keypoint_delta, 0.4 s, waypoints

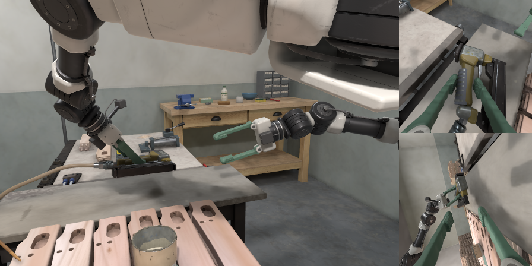R 63 233 824, -96 26 -13, 25 97 4, 62. L -204 263 814, 45 77 46, 65 7 -75, 39. Camera 350, -1 22 98, 100 3 0

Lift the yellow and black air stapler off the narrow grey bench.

R501499499 L558506482514482511524490496
